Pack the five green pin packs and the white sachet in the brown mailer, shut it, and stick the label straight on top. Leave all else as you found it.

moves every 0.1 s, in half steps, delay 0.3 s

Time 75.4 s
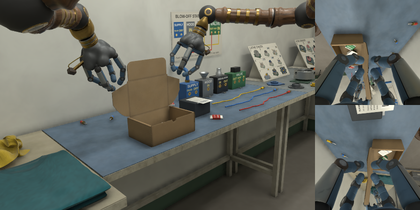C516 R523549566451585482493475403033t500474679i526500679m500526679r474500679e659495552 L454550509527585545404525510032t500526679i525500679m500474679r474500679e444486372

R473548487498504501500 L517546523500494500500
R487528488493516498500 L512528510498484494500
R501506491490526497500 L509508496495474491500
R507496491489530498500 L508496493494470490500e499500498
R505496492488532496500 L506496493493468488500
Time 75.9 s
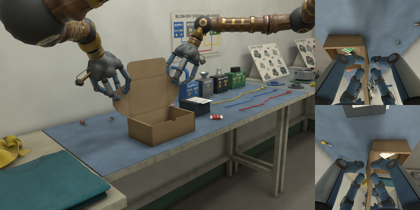C516 R517562564451585482487473405033t500474679i526500679m500526679r474500679e653500551 L458562515526585545404527505032t500526679i525500679m500474679r474500679e446493378

R504498494487534494500 L505498496493466488500
R504500494485534495500e499506496 L505498496493466488500
R503500492486532497500 L507498495493468488500
R505498490488532496500 L508498493495468487500
R506498487489534498500t500500499r500500499 L512498491496466489500
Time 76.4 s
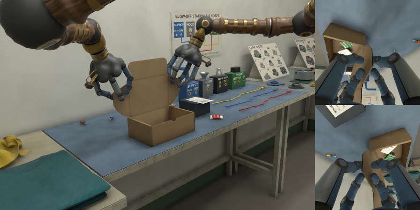C516 R518561562450585487458462417033t500474679i526500679m500526679r474500679e656503549 L459561513521586547411537473032t500526679i525500679m500474679r474500679e447494375

R505498485491534499500 L514498492496466491500m498501499e504510494
R505498485491534499500t500501499m497499500 L516498492497466493500e506512493
R504498483491536499500 L516498492499466492500m497501499e509516495
R504498481491536499500t500502499 L517500494499464492500
R502498482492534501500m496500499 L518500495499464492500m497501500
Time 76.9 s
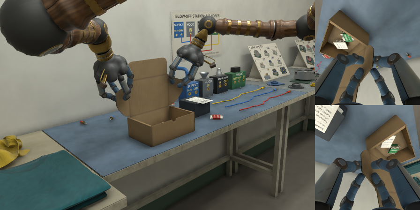C516 R519561559448585494434456439033t500473679i526500679m502526679r474500678e658508545 L462561512514586550428543445033t500526679i525500679m502474679r474500679e448497372

R502500482492534501500t500503499m496500499 L518500495499464492500m496501500
R502500482492536501500m496500499e494526483 L518500495501466491500t500499500
R500498483493536503500m496500500e491526482 L518500497501466491500
R497498482493536503500 L517500500501464491500t500499500
R495498482493536503500 L517498500502464493500
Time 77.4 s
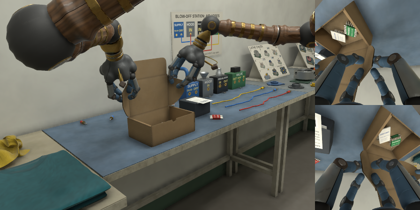C516 R519561556448585505418452468033t500474679i526500679m501526679r474500678e659515540 L466561511504585552454548425033t500526679i525500679m501474679r474500679e452505370

R495500482493536505500t500502500 L517500500503464492500m497502499
R496500484493536505500m496498499 L518500502503464492500
R494498485493534505500 L518500502503464492500e524534517
R492500486493534505500 L517500504504464494500m496503498
R492500484496536506500m496497499 L517500504504464494500
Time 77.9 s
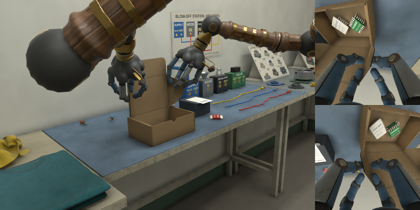C516 R518561552449584517415448501033t500475679i526500679m500527679r474500678e656525533 L469561511493585553485552416032t500525679i525500679m500473680r474500679e459515371

R492500484496536506500e472530472 L517498504506464493500
R491500486497536508500e472528472 L515498507507466495500t500501500m496504498
R492500486497536510500t500500499e473530468 L515500507507466497500
R497504482500532511500m496496498 L517504500510468498500
R510514477510520515500 L522514485517480506500m496504498
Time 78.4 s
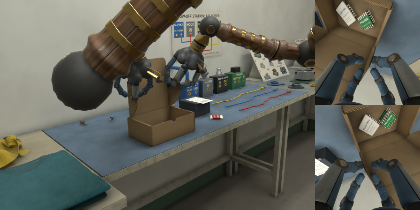C516 R516561548452583529423445531032t500475679i526500679m500527679r474500678e649534525 L473561513480583552517555418033t500525679i525500679m500473679r474500679e466525376

R525522469520506520500e561532447 L526522468525494516500m495505498e551546431
R531528464526500524500t500500501e586514461 L530530461528500522500e554542411
R532534466528498523500t500500501e589510459 L529536463528502523500e554534411
R530540471526496522500e578512451 L526540468528502522500m494505498e551528416
R524542474525496520500m495496498e567510451 L523542470525504520500e549522426
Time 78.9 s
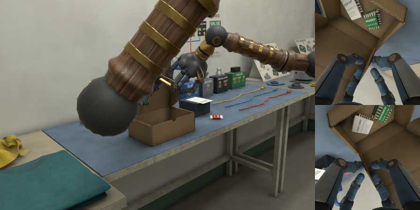C516 R519565542445570545438429534032t500475678i526500679m501526679r474500678e659542513 L479565508466570562522570433033t500526679i525500679m502473679r474500679e479536365

R519538478519498516500 L519538476520504518500m494505498e541514444
R515532484515498511500t500499500 L513532482516502513500
R510520492513492501500m494495499 L506520489m494506498
R507510497514488491500
R506504500516484485500m495495498
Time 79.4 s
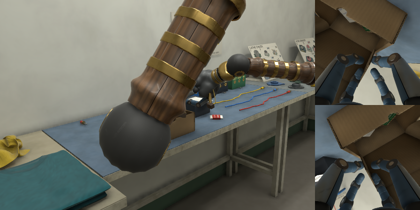C516 R524573536432547557452413515032t500475679i526500679m500527679r474500678e675544501 L484573502457547577506586450033t500526679i525500679m500473679r474500679e491541347

R508502499519480482500m497495498
R508500499521478481500e511466545
R507498497521476483500m500496498e510470537
R509496496521478483500e509468541
R512492493521480483500m502499499e508460548 Lm494506497
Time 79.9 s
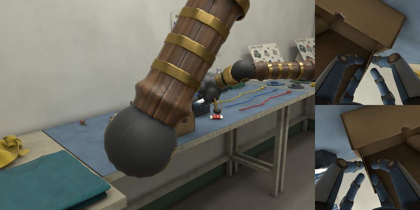C516 R525574536429546553441420491031t500474679i526500679m496524679r474500678e678537511 L484574502456546577506587451033t500526679i525500679m500474679r474500679e492541346

R533476481511484489500e529454538 L499504496500500500500
R555458470497488499500m502502501
R552452480486486503500m502503501 L500502496
R537456496476482505500
R524462508473478508500 Lt500499500
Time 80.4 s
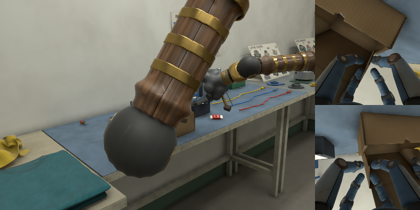C516 R533570532426548547436429471029t500474679i526500679m498523678r474500678e687526520 L484574502456546577505587451032t500526679i525500679m500474679r474500679e492541346

R519466510471476509500 Lm495506497
R518466508472476511500
R514464508473476513500
R512466508473476513500
R508466510473476513500
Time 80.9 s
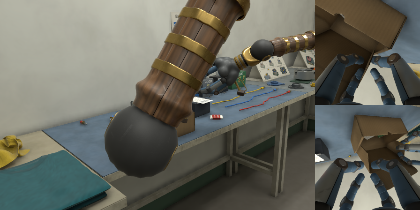C516 R540559532415549517448417478032t500474679i526500679m500526679r474500678e699501533 L484574502456546577505587451032t500526679i525500679m499474679r474500679e492541346

R501464508473476514500
R497462508473476514500 Lm496507497
R487464505473478514500
R478468504476480516500
R474476499480482514500e458492525
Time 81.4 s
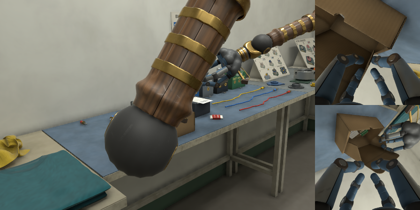C516 R541550533409540489461409489032t500474679i526500679m500526679r474500678e698476544 L484574502456546577505587451032t500526679i525500679m500474679r474500679e492541346

R473484497485486512500e462504519
R481492496492492507500e470510511
R492496497497498503500
hold
hold
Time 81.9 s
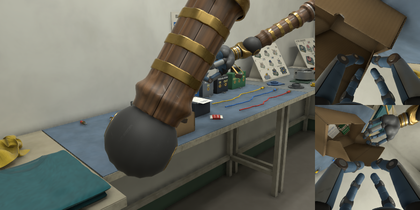C516 R535544533409526469472404500032t500474679i526500679m500526679r474500678e689472551 L484574502456546577505587451032t500526679i525500679m500474679r474500679e492541346

R501500497
hold
R499500496 Lm497508497
hold
R499500496
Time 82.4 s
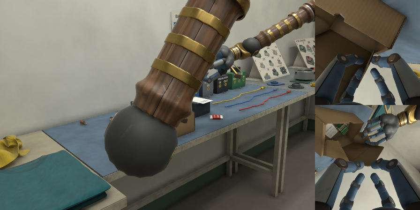C516 R535544533408526470472404501032t500474679i526500679m500526679r474500678e689473550 L484574502456546577505587451032t500526679i525500679m500474679r474500679e492541346

hold
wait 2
R475504490
R450510483499500498500 Lt500500499
R445512480
R453510484 Lm496507496
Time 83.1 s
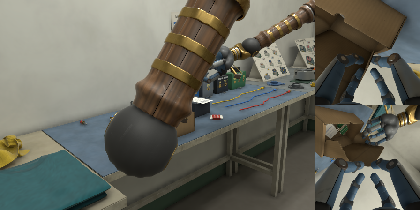C516 R534545533408526470472404501032t500474679i526500679m500526679r474500678e687474551 L484574502456546577505587451032t500526679i525500679m500475679r474500679e492541346

R473506487
hold
R501498497 Lm496506497
hold
Lt500499500
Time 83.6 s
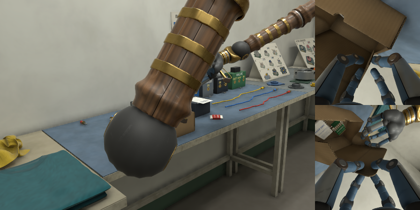C516 R523548529409527470472404501032t500474679i526500679m500526679r474500678e679479553 L484574502456546577505587451031t500526678i525500679m500475678r474500679e492541346

Lt500499501m496505497
hold
R500496496
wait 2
Lt500501500
hold
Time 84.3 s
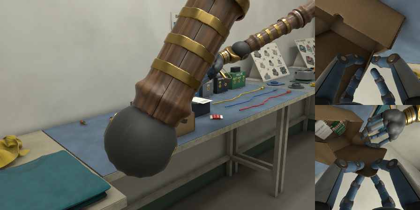C516 R523547529409527470472404501032t500474679i526500679m500526679r474500678e679479553 L484574502456547577505587450031t500525679i525500679m500474679r474500679e492541346

R499498498505498502500t500505500i495500499m500496500r504500500 L502496489497504503500t500506500i505500501m495501498r495500500
R499498498515496505500 L508488476492514514500t500513500i511500500m495494498r489500500
R500500496524494508500m500496500r504500500 L514482465491520521500t500521499i516500500m496486498r485500500
R502500493530492512500t500503499i496500499m500496499r503500499 L517480459490524523500t500525498i518500500m497478498r482500500
R502500495533490513500t500506497i491500496m500491496r508500496 L504470454489524515500t500518499i519500500m499473499r482500500
R503500497535492512500t500501500i500500501m501499500r501500500 L486454446488522502500t500513501i519500500m503477502r481500500e451430444
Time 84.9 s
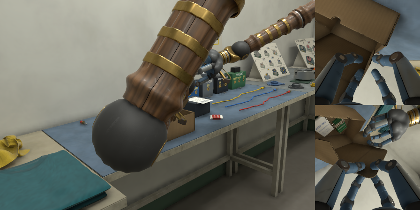C516 R523548530408527470475404490024t500479679i522500678m500523679r478500679e680480552 L486573498459547578492584446050t500538679i534500679m497468677r465500679e485536343

R502504495533492513500t500498501 L466440440490520491500t500511501i519500500m504482502r481500500e471432425
R507508491531492514500 L459434438491518482500t500511501i516500500m503487502r484500500e473426423
R508512488531494514500 L462432446488516479500e455408444
R508516486532494516500t500498501r499500501 L473434468483514479500e430396486
R508518488532494516500m505500501 L483442489479512478500e411386525
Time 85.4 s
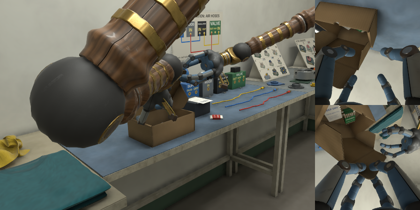C516 R524549528408524470490409459022t500480678i520500679m498521679r480500678e683487548 L481560483475554580481578441107t500563679i562500679m500437678r438500679e474517326

R511520489532494516500 L496452512474510478500
R508520488532494516500m507499500 L506456526471508479500
R506520489534494515500m508498500 L509458529469506480500
R505522492536496516500m509498499 L514462531471506481500
R505522492536498516500t500498501m510498499 L522476541472506483500
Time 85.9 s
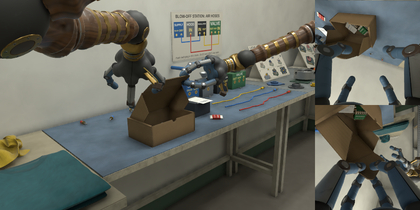C516 R527553525406519471505425434023t500480679i521500679m495522680r479500679e689500540 L479547481495574568489567426114t500567679i567500679m500433679r433500679e452487334

R503522492535498514500m510498499 L530490551471506485500
R502524495535498514500m511498499 L535504559473506491500e474460634
R502524495535500514500m511498499 L538514560476504494500e487478629
R500524496535500514500m511498499 L542520559478502493500e498490625
R500522496535500514500 L541520557478502493500
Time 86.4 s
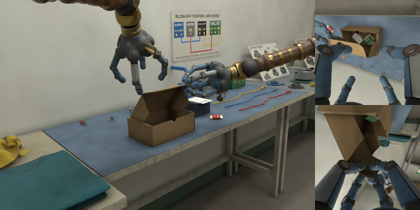C516 R528559523404513474518455412022t500479679i521500679m498521679r479500679e692513529 L487543494511590543493543410114t500567679i567500679m500433679r433500679e439469365

R500522496534502515500 L538522554477502496500
R499522498534504515500 L534526549476502499500
R499518498533504513500 L526530541473502502500
R499516498528502511500 L521532533471502507500e533490616
R499508498t500501500 L517536528469502510500e538486610
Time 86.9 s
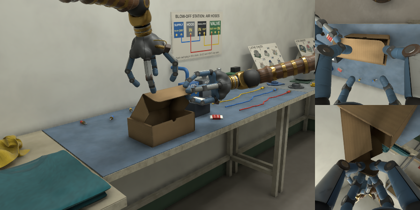C516 R528565523402507479520488403023t500478680i521500679m500520679r479500679e693527514 L497551509515597520493522403114t500567679i567500679m500433679r433500679e442467398

R499502498504500500500 L513536523472502511500
Rt500502499 L510530515478502509500
L507526508483500506500
Rt500502499 L503526501491500504500
Rt500502499 L499522498
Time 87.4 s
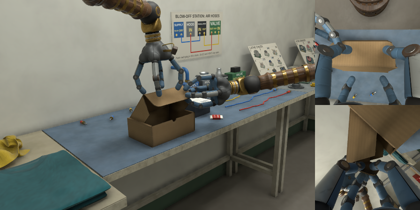C516 R528567524402505480520497402023t500478680i521500679m500521679r479500679e692532508 L501560515508599494491495401114t500567679i567500679m500433679r433500679e451465425

Rm509500500 L499512498
Rt500503499
Rt500503498
hold
Rt500504498m508500499
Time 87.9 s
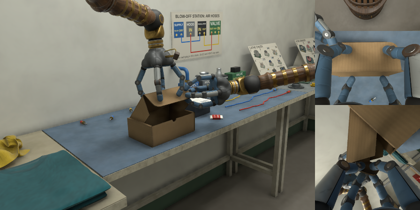C516 R528567524402505480520497402023t500478679i521500679m500520679r479500679e692532508 L501564516507599492491492401114t500567679i567500679m500433679r433500679e454468429

hold
L498498494
Rt500504498
hold
Rt500504498
hold
Rt500503498i501500500m508501500r499500500
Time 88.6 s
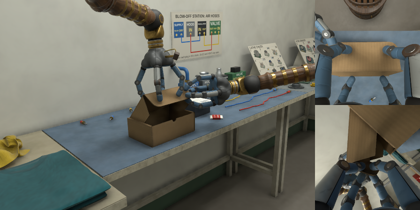C516 R528567524402505480520497402023t500479679i521500679m500521679r479500679e692532508 L501564515507599492491492401114t500567679i567500679m500433679r433500679e454468429

R506498498493500498500t500497498i507500500m508507500r493500500
R513498501481500496500t500489498i512500500m508515500r488500500
R536502516481500495500t500486498i513500500m507517500r488500500
R563506530488500496500t500489500m504515499
R571506539500504494500t500496501m495504500 L501508497504498505500
R565504541510508486500t500500502m493498501 L501518497508496510500i498499500e500500500
R551504538516510479500m493496501 L497524499510498509500e500502500
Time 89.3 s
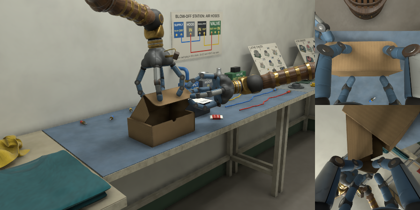C516 R535568527402505479520484403052t500465677i533500679m508537678r467500679e697528509 L501564515508599492490492401115t500567679i568501679m500433679r433500679e454468429

R539506534519514476500 L493526505509498507500
R531508531519516476500m498498500 L491530505507498506500i498497500
R528508528520516475500 L492530507504500505500i497496500
R525508527520516475500 L495530504507500506500
R523506526520518475500 L501528497512500510500
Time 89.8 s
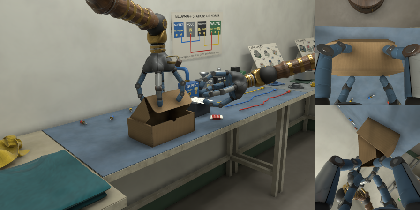C516 R549571539404525492506495400051t500465679i535500679m500535679r466500679e709512516 L500570516501600498493498400115t500567679i568501679m500433679r433500679e454469428

R522508524520518475500 L503528490518500514500
R521508522521518477500 L506524487521500516500e496506491
R520510524521518477500 L508524488518500514500e498506494
R521512526521518477500 L506524489516500513500e500512496
R519514527521518477500 L506520489e501512497
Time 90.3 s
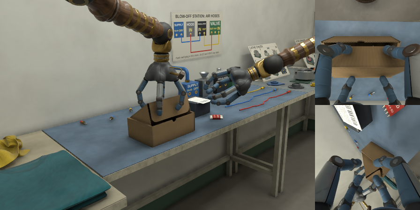C516 R556574547412546515491515402050t500465679i535500679m500535679r466500679e708490532 L500578516492599509492509401115t500568679i567500679m500433679r433499679e453472426

R516514526522518479500 L506514489497498497500r500501500
R515516528522520479500 L510508486490498491500m502502501r501502500
R516518530524520478500 L516506479493500492500m503501501r501503500
R512522532524520480500 L520514473493500494500t500496500i494500500m503506500r506503500
R509526535523520481500 L520522473t500500499i501501500m502503500r503502500
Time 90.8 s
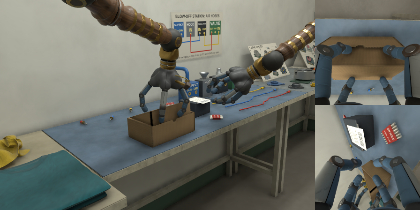C516 R562579556428557539480537409050t500465679i535500679m500535679r466500679e696478545 L502581514488598514492513401119t500568679i568500679m497430679r429497679e453473426

R501528536520516484500 L514524480497500497500t500501500m502504500r503502500
R491528533513510489500e457536506 L506524489494500496500r502502500
R489522521508506493500e476532499 L504518494493500494500m502503500
Re489518498 Lm502503500
L502490495m503503500
